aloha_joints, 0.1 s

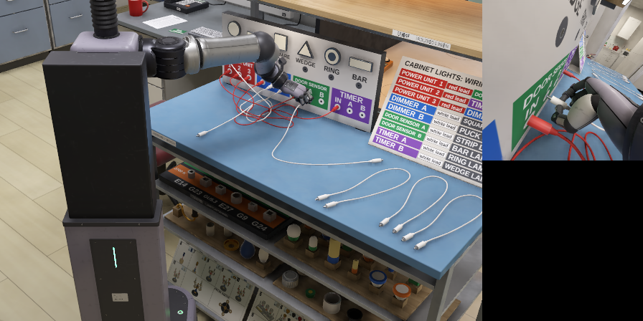R joints 91 68 52 72 51 79 -17, 430 -593 899, 27 -43 -86, -68 -72 14, 1, tips 14 29 90, 16 47 91, 6 38 53, -8 36 47. Torso joints 836. Base. Camera -1421 -322 1796, 85 -2 -52, -2 -100 1
[1.592, 1.189, 0.908, 1.256, 0.898, 1.382, -0.297, 0.01, 0.014, 0.029, 0.090, 0.016, 0.047, 0.091, 0.006, 0.038, 0.053, -0.008, 0.036, 0.047, 0.836, 0.000, 0.000, 0.000]

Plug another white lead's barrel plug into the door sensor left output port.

[1.588, 1.182, 0.904, 1.248, 0.875, 1.367, -0.272, 0.00, 0.017, 0.048, 0.078, 0.020, 0.028, 0.078, 0.006, 0.038, 0.053, -0.008, 0.036, 0.047, 0.836, 0.000, 0.000, 0.000]
